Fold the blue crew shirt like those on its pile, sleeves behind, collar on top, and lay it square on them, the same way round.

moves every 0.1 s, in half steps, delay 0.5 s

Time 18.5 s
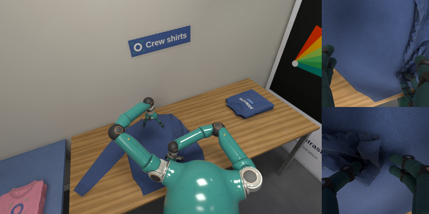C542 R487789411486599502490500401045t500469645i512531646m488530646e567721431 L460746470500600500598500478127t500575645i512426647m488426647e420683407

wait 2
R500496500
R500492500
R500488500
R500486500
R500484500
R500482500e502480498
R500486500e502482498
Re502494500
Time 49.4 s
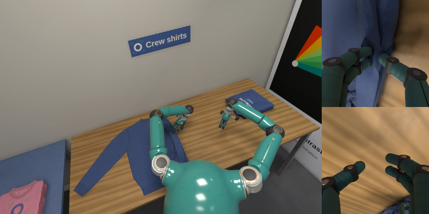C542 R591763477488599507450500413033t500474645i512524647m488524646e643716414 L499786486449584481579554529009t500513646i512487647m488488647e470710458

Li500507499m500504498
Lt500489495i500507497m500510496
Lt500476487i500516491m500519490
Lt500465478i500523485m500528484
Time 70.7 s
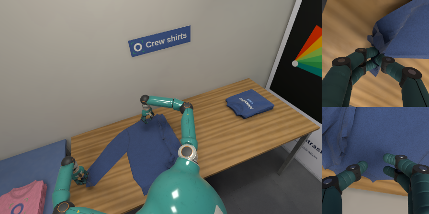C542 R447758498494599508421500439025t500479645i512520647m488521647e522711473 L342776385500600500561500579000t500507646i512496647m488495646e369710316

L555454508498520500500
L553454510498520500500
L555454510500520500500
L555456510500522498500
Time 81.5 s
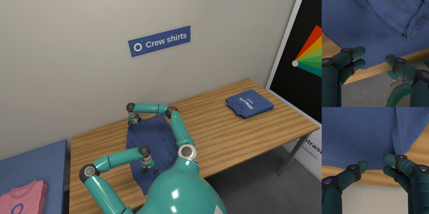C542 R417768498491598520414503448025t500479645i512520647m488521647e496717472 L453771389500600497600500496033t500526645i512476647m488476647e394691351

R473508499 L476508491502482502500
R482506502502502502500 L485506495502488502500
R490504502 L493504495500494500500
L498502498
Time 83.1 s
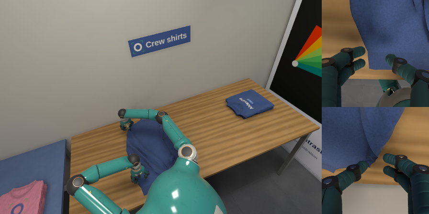C542 R400777499489596527411502454025t500479645i512520647m488521647e479721466 L439777383500600500595500532033t500526645i512476647m488476647e385692339

R498516500 L500516502
R498518500 L500516500
R500520500 L500518500
R500518500 L500518500
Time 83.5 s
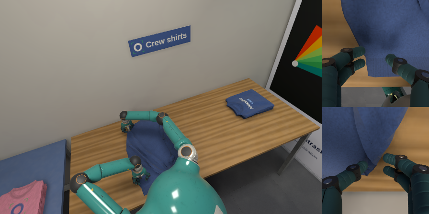C542 R399784499486596525411498455025t500479645i512520647m488521647e480725467 L440785384500600499596500529033t500526645i512476647m488476647e385695343

R500516500 L500516502
R500514500 L500512500
R500510500 L500508500
R500506500 L500504500
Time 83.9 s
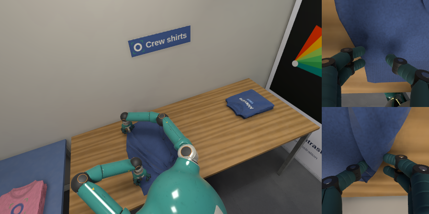C542 R399788499485596523411497455025t500479645i512520647m488521647e480728467 L440789384500600500596500528033t500526645i512476647m488476647e385698344

hold
hold
R502504502t500505500i500495500m500495500 L502504500t500495500i500505500m500505500
R504504501 L502506502
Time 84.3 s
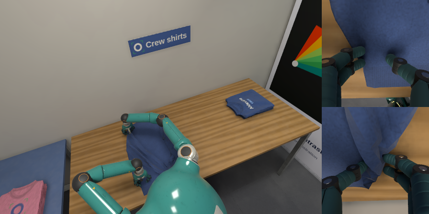C542 R399791499485596523411497455025t500479645i512520647m488521647e480730467 L440792384500600500596500528033t500526645i512476647m488476647e385700346

R507506503t500505500m500495500 L504504501i500505500m500505500
Rt500505500i500495500m500495500 L504504501t500495500i500505500m500505500
R505506505t500505500i500495500m500495500 L504504501t500495500i500505500m500505500
R507506505t500505500i500494500m500495500 L505502503i500505500m500505500
R507506505t500505500i500494500m500495500 L507504503t500495500i500505500m500505500
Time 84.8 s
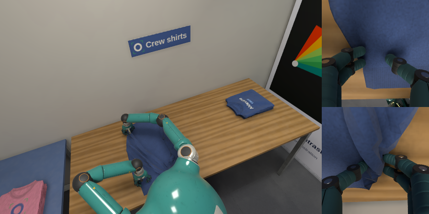C542 R399791499485596523411497455021t500481645i512520647m488519647e480730467 L440792384500600500596500528029t500524645i512477647m488478647e385700346

R507506505t500505500i500494500m500494500 L506504501t500495500i500505500m500505500
R507506505t500505500i500494500m500494500 L504502501t500496500i500505500m500505500
R507506505t500506500i500493500m500494500 L504504501t500495500i500505500m500505500
Rt500506499i500493499m500493499 L504504501t500495500i500506500m500506500
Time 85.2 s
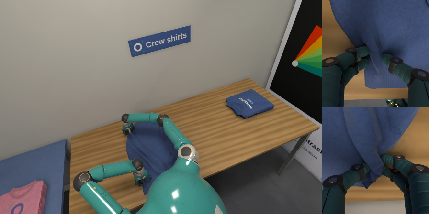C542 R399791499485596523411496455011t500486645i512516647m488513647e480730467 L441792385500600501596499528019t500519645i512483647m488483647e385700347

Rt500507499i500492499m500492499 L504504501t500495500m500506500
Rt500502499i500492499 Lt500495500i500506500m500506500
Ri500492499m500496498 Lt500495500i500506500m500506500
Ri500491499 Lt500499499i500507499m500507499
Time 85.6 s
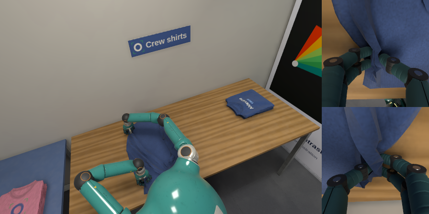C542 R400791500484596523411496455003t500491646i512513647m488509648e481730468 L442792385500600501596500528010t500514645i512487647m488488647e386700348

Ri500491498 Li500508499m500507499
Rt500504498i500495498m500495498 Lt500491497i500508497m500507497
Rt500516492i500487493m500486494 Lt500478490i500516492m500516492
Rt500527484i500478488m500477488 Lt500467481i500523486m500524486
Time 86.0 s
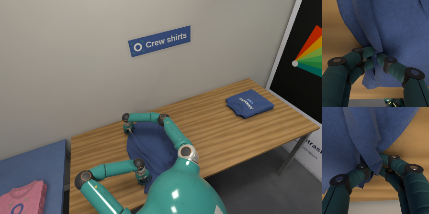C542 R400791500484596523411496455000t500491647i512510648m488507649e482730468 L443792385500600501596500528002t500511646i512491648m488493648e387700349

Rt500534477i500472484m500471483 Lt500465477i500527483m500526483
R503506504 Li500526484m500526484
L500504500t500468479
hold
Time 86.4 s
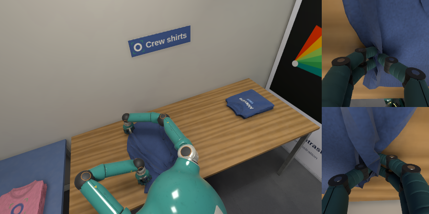C542 R400791500484596523411496455000t500491647i512508648m488507648e482730468 L443792385500600501596500528000t500512646i512495648m488496648e387700349

R503504504 L502502500
R503500504 L502496500
R505492505 L504488501
R507482505 L506480501
R509472504t500529481i500477487m500475486 L511472502
R511470506t500524486i500481490m500479489e511478504 L515468501
R514468509498500502500t500518491i500486494m500484493 L519466502498498500500
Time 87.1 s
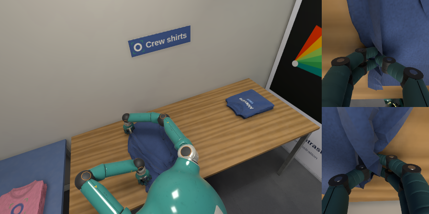C542 R401791500485596523411497455000t500493646i512506647m488506647e482730468 L443792385500600501596500528000t500508645i512496646m488496647e387700349

R516468511t500517492i500487494m500485493 L521466504498496500500
R518470511 L524466506500496500500e519474504
R522472510500502500500 L525470505
R524476509498502502500 L528474507500496500500
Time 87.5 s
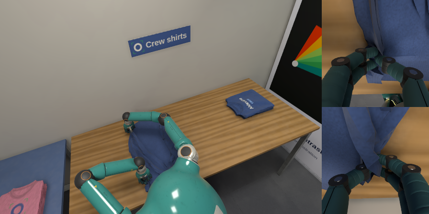C542 R402788501485596523411497455000t500493646i512506647m488506647e483728469 L444788386500600500596500528000t500508645i512496646m488496647e388698348

R525480513 L530476508498496502500
R527484513498502502500 L531480510498496502500
R527486511499502504500 L531484510498496502500
R522490510 L526488507498496502500
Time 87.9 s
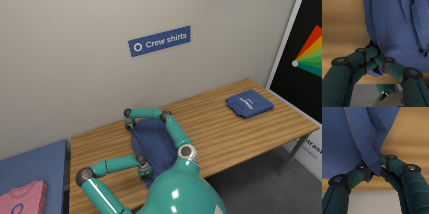C542 R406781503484596523411496456000t500492646i512507647m488506648e488723471 L449780387500600500595500530000t500508645i512496646m488496647e392692350

R518494507 L521492504
R511498504 L513496504500498502500
R505498503498500500500
hold
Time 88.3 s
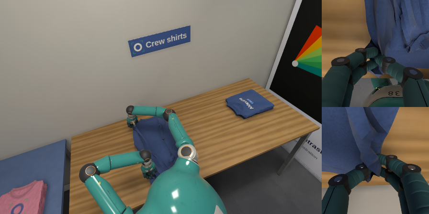C542 R411777505483596522410494457000t500492646i512507647m488506648e493722472 L455775389499600500595501532000t500508645i512496646m488496647e396690352

L500500500
hold
hold
hold
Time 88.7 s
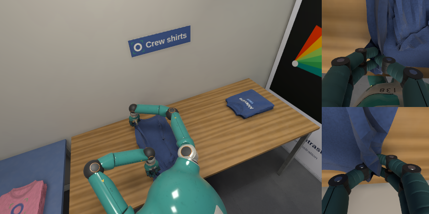C542 R415775507482596522410492457000t500492646i512507647m488506648e498721473 L459774390496600499594504534000t500508645i512496646m488496647e401688356

hold
R504502501500500502500 L506500501
R511502504 L511502502498500500500
R518504507498502502500 L517504505
R520506508496502503500 L522508508498500502500
R525508511495502503500 L526510509499500504500
R527512511495502503500 L526514509499500504500
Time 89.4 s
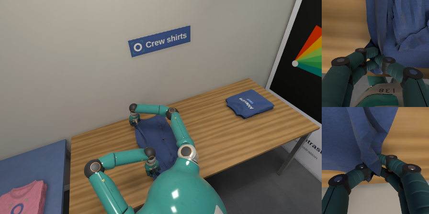C542 R415775507481596521410492457000t500492646i512507647m488506648e498721473 L459774390496600499594504534000t500508645i512496646m488496647e401688356

R527514511495502503500 L526516509499500504500
R524516509495502503500 L524520509
R524518509493502504500 L524522509498500502500
R522522508493502504500 L522524508498500502500
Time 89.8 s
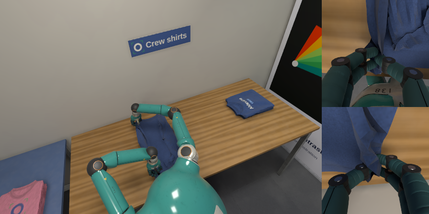C542 R418776508480596520410490458000t500492646i512507647m488506648e502722474 L463775391496600498594505534000t500508645i512496646m488496647e405689359

R520524508495502505500 L520526506499500504500e530506519
R519526504497502505500e525500501 L518528507
R517524505497502505500 L516526507500500502500
R513520504497500505500 L513522506500500502500
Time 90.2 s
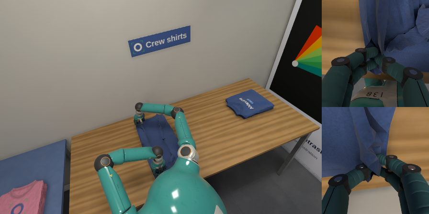C542 R425779510478596516409485460000t500492646i512507647m488506648e508723475 L469779394492600497594508534000t500508645i512496646m488496647e413691365

R509520502 L509518502
R504512501498498502500 L504512501
L502506500500500500500
R500502502500500502500
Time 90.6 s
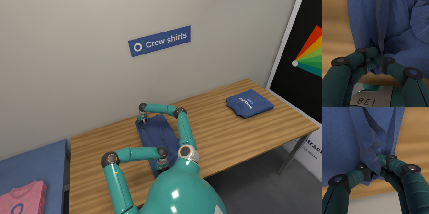C542 R428784511475596513409482462000t500492646i512507647m488506648e512724476 L472784395490599496593511534000t500508645i512496646m488496647e418692369

R500500502 L500500500
hold
hold
hold
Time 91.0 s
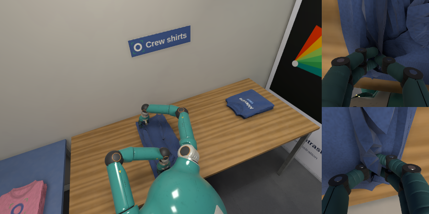C542 R430788512473596511410479462000t500492646i512507647m488506648e515725476 L474787396489599496593512534000t500508645i512496646m488496647e421694371

Rm500485493 Lt500470480i500524486m500525485
Rt500510494i500494496m500493495 Lt500479487i500514491m500515490
Rt500495498i500506499m500506498 Lt500500497i500495498m500495497
Rt500485500i500515500m500516499 Lt500515500i500482500m500482499
Rt500483500i500516500m500517500 Lt500519501i500480501m500480500
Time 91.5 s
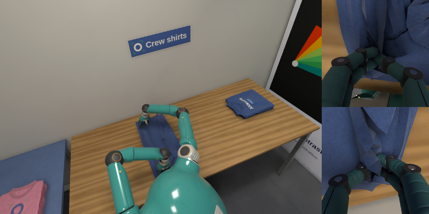C542 R430788512472595511410478462000t500492646i512507647m488506648e515725476 L474788396489599496593512534000t500508645i512496646m488496647e421695371

Rt500484500i500515500m500515500 Lt500520502i500480502m500482502
Rt500494500i500506500m500506500 Lt500508501i500491501m500492501
Rt500499500 Li500498500
Ri500499500
Rm500499500 Lt500499500
Rt500501500
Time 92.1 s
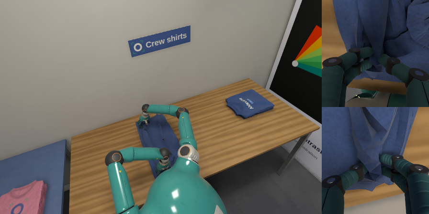C542 R430788512472595511410478462024t500478645i512520647m488520647e515725476 L474788396489599496593512534024t500521645i512480646m488480646e421695371

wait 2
R500498500 L500498500
R500496500 L500496500
R500492500 L500492500
R500488500 L500490500
R500484500 L500486500
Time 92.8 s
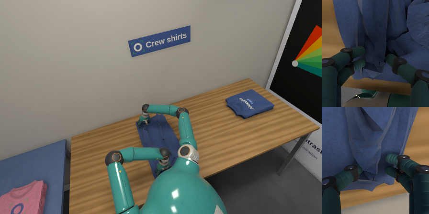C542 R430788512472595511410478462030t500476645i512524647m488523646e515725476 L474788396489599496593512534033t500526646i512475647m488476647e421695371

R500482500 L500482500
R500478500 L500478500
R500476500 L500476500
R500484500 L500484500
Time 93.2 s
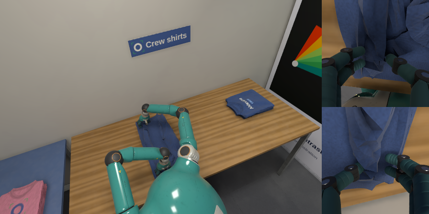C542 R430787512472595511410478462030t500476645i512524647m488523646e515725476 L474787396489599496593512534033t500526646i512475647m488476647e421694371

L500494500
hold
hold
hold
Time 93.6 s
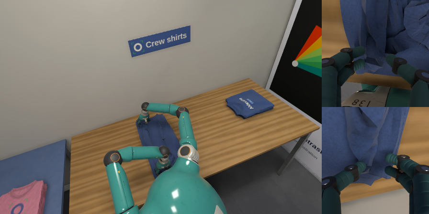C542 R430782512472595511410478462030t500476645i512524647m488523646e515723476 L474782396489599496593512534033t500526646i512475647m488476647e420692369

hold
R499488496502498498500 L494486499500498498500
R496474493504496497500 L485468499502496498500
R494460489503492495500 L471452500503494495500
R493454487505488493500 L461448500502492491500
R488460482505482495500 L442456497504488489500
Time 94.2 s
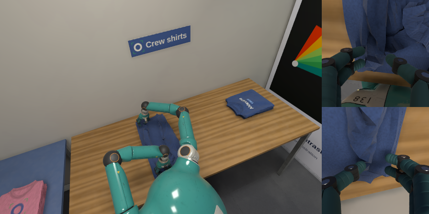C542 R430781512472595511410478462030t500476645i512524647m488523646e515723476 L474781396489599496593512534033t500526646i512475647m488476647e420691369

R486474478505478497500 L426468496506486489500
R483480477505476497500 L413478495507484486500
R481482477505476497500 L403482493507482486500e414506417
R477484476505476497500 L396486492507482486500
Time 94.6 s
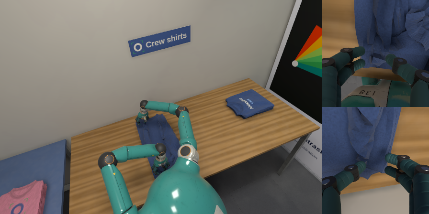C542 R430775510474596512411481458030t500476645i512524647m488523646e515721475 L470773396492600497592509537033t500526646i512475647m488476647e415688365

R477486474505476495500 L393486493508484488500
R472484473505476497500e476486494 L390490491508484488500
R472488473505474497500e477488496 L390496491507484486500
R470490471505474497500e476494494 L395498492507484486500
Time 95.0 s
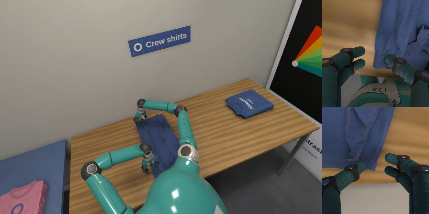C542 R427769506475596512419486443030t500476645i512524647m488523646e512719475 L454767395502600502588498548033t500526646i512475646m488476647e398687353

R468494472504476497500e473498495 L399500493510484488500
R464496470504476497500e466502494 L400502491512484489500
R459490469505476497500e462496491 L400498491514482489500
R459494465505476497500 L400500491512482487500
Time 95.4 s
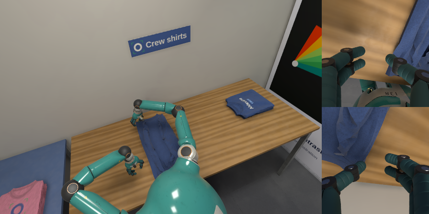C542 R421766500475596511431490429030t500476645i512524647m488523646e508718475 L431764393511599509580486558033t500526646i512475646m488476647e382692333

R457496466505476497500 L402500491512484487500
R460500471504478497500 L413502491512486489500
R464498474504480497500 L423500493510486490500
R471498479504486499500 L442500495507490493500
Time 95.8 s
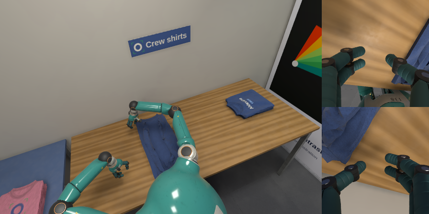C542 R414764494475596510445494417030t500476645i512524647m488523646e502717474 L409764392519596518571474565033t500526646i512475646m488476647e372698314

R479500486502490500500 L460500496505494495500
R488500492 L479500498
hold
hold
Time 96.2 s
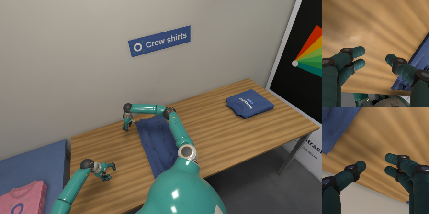C542 R405763487476597509460498408030t500476645i512524647m488523646e493717471 L390765390525592529560462570033t500526646i512475646m488476647e369705300

hold
hold
B500500499
B501498492
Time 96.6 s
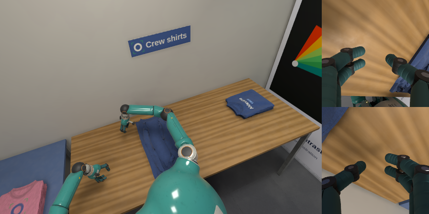C542 R401763484476597509466500406030t500476645i512524647m488523646e488718470 L382764390527590533556457571033t500526646i512475646m488476647e369708296

B501495480
B502492466
B503489453
B504486442
B504484434
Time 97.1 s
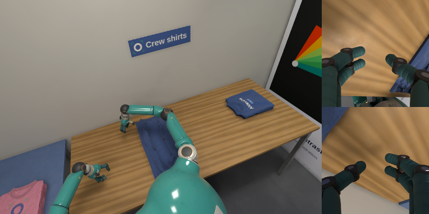C542 R401763484476597509465500406030t500476645i512524647m488523646e489718470 L382764390527591533556457571033t500526646i512475646m488476647e368708297

B504483428
L502500500 B504483425
Le502494500 B504483426
B504484430
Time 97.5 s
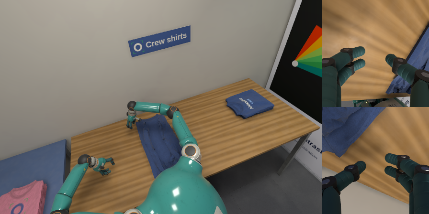C542 R417763496477597511457500410030t500476645i512524647m488523646e502718473 L389764403529590531562457566033t500526646i512475646m488476647e367708311

B504485435
B503487444
B502489455
R500500498 B502492468
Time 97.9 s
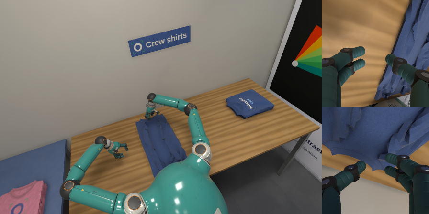C542 R456763516480597515439500421030t500476645i512524647m488523646e535718476 L409764432535591524575458551033t500526646i512475646m488476647e368708346

B501496482
hold
hold
hold
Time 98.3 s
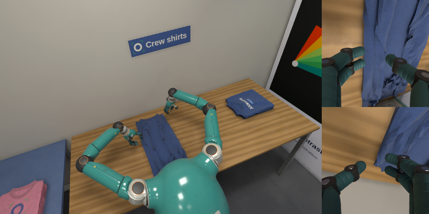C542 R495763528483597519425500434030t500476645i512524647m488523646e564718473 L433764454539591516583458536033t500526646i512475646m488476647e376707378

hold
hold
L496504503
L491510504502500498500
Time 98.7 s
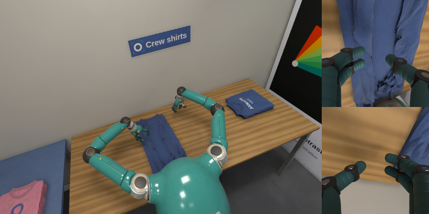C542 R508763530484597520421499439030t500476645i512524647m488523646e574718470 L442764460540591514585458530033t500526646i512475646m488476647e380707388

L485518509503500493500
L482524512503498493500
L480530514503498493500
L480534514502500491500
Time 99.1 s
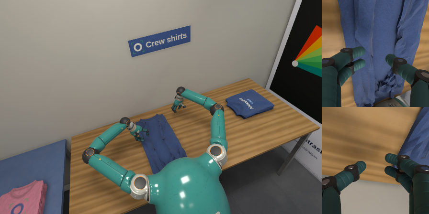C542 R508763529484597520421500439030t500476645i512524647m488523646e574718470 L441764459540591514585458530033t500526646i512475646m488476647e380707387

L482538514504500489500
L486538513504498491500
L490538512504498491500
L496538509504500491500
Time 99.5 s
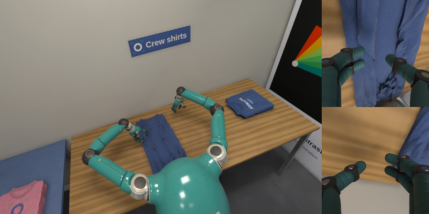C542 R508763529484597520421500439030t500476645i512524647m488523646e574718470 L439768461543589515584454530033t500526646i512475646m488476647e378710387

L500538508503500493500
L502532508501500496500
L505522505501500496500
L509512502
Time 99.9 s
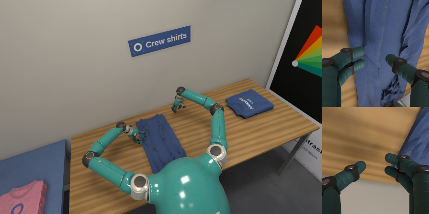C542 R508763529484597520421500439030t500476645i512524647m488523646e574718470 L435776464549585518580448530033t500526646i512475646m488476647e377715386

L506506501
hold
hold
hold
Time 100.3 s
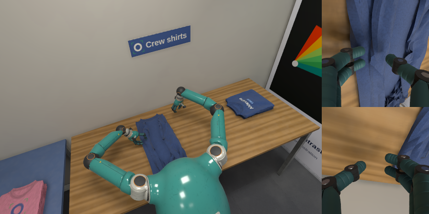C542 R508763529484597520421500439030t500476645i512524647m488523646e574718470 L435783466553583519577443529033t500526646i512475646m488476647e376721387

hold
hold
hold
hold
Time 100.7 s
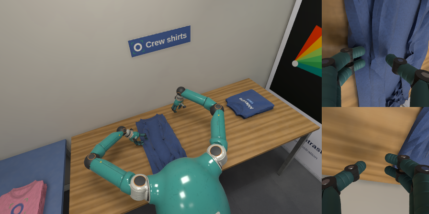C542 R508763529484597520421500439030t500476645i512524647m488523646e574718470 L436785466554582520577442528033t500526646i512475646m488476647e376722387

L502500502t500495500i500505500m500505500
L504502501
L505502503t500495500i500505500m500505500
L507504503t500495500i500505500m500505500
Lt500495500i500505500m500505500
L506504501t500495500i500505500m500505500
L507504503t500495500i500505500m500505500
L507504503t500495500i500505500m500505500
L505502503t500495500i500505500m500505500e503492504
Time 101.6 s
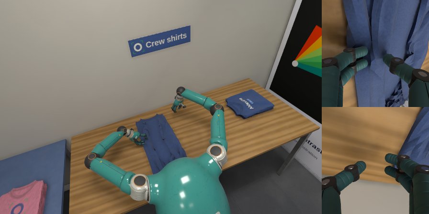C542 R508763529484597520421500439030t500476645i512524647m488523646e574718470 L437786467554582520577442528022t500520645i512481646m488481647e377722388

L506502501t500495500i500505500m500505500
L506502501t500495500i500505500m500506500
L505504503t500495500i500505500m500506500
Lt500495500i500505500m500506500
